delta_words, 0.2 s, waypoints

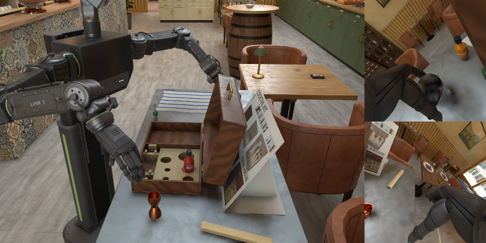R -140 438 615, 0 100 0, 83 0 -56, 81, tips 13 -10 103, 18 89 104, 3 90 105, -11 90 102, -24 88 86. L 212 586 1355, 0 100 0, -100 0 9, 81, tips 12 10 103, 20 -87 105, 6 -90 106, -8 -34 55, -18 -32 50. Base. Camera 694, 0 45 89, 100 1 0

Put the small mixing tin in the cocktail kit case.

R right 0 L down 2t500500500i500498499m500500500r500500500l500500500
